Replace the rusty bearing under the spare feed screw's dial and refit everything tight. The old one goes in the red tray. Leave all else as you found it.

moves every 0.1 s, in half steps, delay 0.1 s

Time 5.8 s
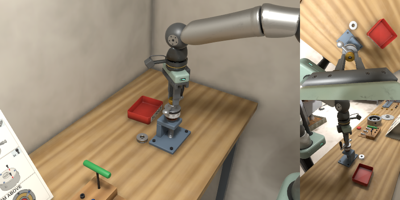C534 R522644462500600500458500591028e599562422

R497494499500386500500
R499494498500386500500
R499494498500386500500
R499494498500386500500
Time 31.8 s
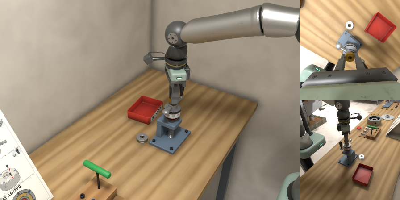C534 R521643462500600500475500597029e599562421

R500492500500386500500
R500492500500388500500
R500492500500388500500
R500492500500388500500
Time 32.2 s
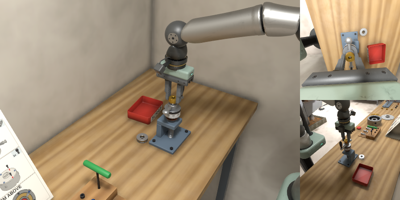C534 R521643462500600500411500545029e600562423

R502498499500388500500
R500502500500390500500
R500500500500408500500
R500500500500432500500
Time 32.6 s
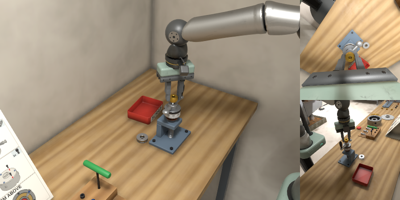C534 R521642462500600500407500463029e601562425

R502500499500464500500
R500500500500488500500
R500500500
hold
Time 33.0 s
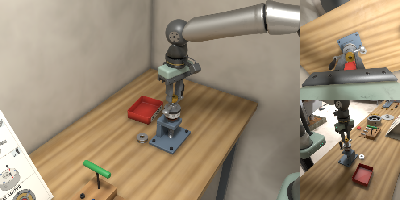C534 R521642462500600500424500435029e602562426

R500498500
R500492500
R500486500
R500478500
